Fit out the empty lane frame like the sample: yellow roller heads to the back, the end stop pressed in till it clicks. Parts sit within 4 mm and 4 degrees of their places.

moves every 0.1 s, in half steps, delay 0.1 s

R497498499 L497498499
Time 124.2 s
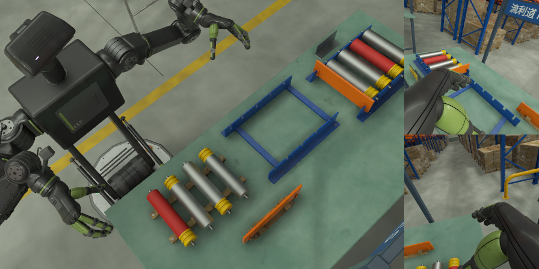C562 R418722314573567512523492403096t515488623i521606624m504606625r487607622l472604602e323737302 L503729445524561425403508476096t515512623i521394624m504394625r487393622l472396602e461770509

R497492499 L497492499
R497480499e500482500 L497478499e500480500
R498462501e500464500 L498462501e500464500
R497450499e503454501 L497450499e503452501
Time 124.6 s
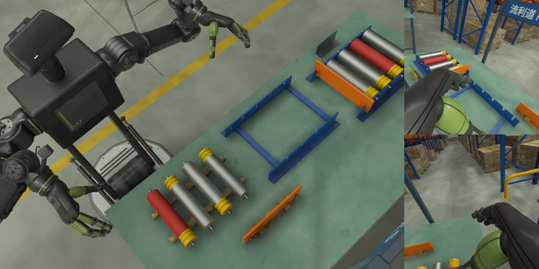C562 R418719314573567512523492403096t515488623i521606624m504606625r487607622l472604602e323736302 L503726445524561425403508476096t515512623i521394624m504394625r487393622l472396602e461768509

R497452499e503458501 L497452499e503452501
R497456499e502458499 L497454499e502456499
R498460501e500458500 L497456499e499460498
R497468499e496462500 L497466499e495468499
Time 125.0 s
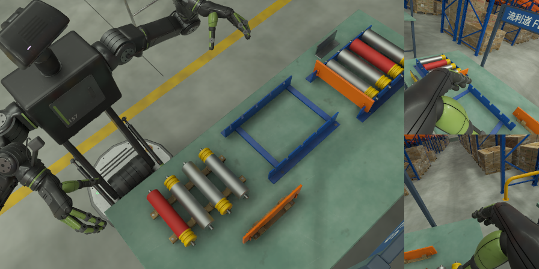C562 R418709314573567512523492403096t515488623i521606624m504606625r487607622l472604602e324726302 L503716445524561425403508476096t515512623i521394624m504394625r487393622l472396602e462758509

R497482499e494478501 L497482499e495484499
hold
hold
hold
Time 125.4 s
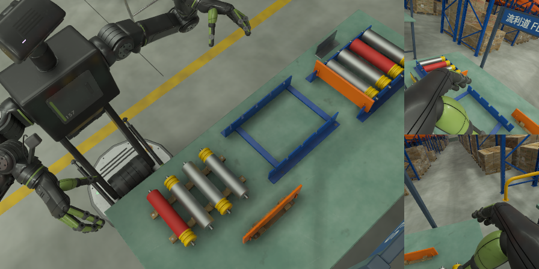C562 R418707314573567512523492403096t515488623i521606624m504606625r487607622l472604602e323721302 L503713444524561425403508476096t515512623i521394624m504394625r487393622l472396602e461754509

hold
hold
B500505492
B500515476
B501527458
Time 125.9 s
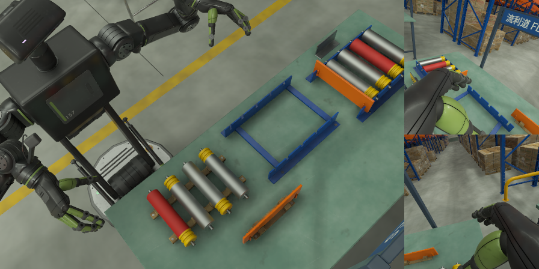C562 R417706313573567511522492403096t515488623i521606624m504606625r487607622l472604602e321721305 L504713442523562425403508477096t515512623i521394624m504394625r487393622l472396602e465754508

B501535446
B501538442
B501535446
L496496498 B501527458
